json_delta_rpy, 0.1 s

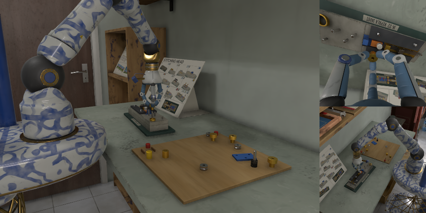R 496 234 90, -1 -1 -100, 31 95 -1, 19, tips 0 -18 146, 15 8 146, -15 9 146. Base. Camera 39 -784 351, 42 87 -24, 90 -44 -1

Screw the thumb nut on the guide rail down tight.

{"arm": {"position": {"x": -0.3, "y": 0.3, "z": -0.1}, "rotation": {"roll": -0.2, "pitch": -0.1, "yaw": -12.0}, "grip": 0.03}}
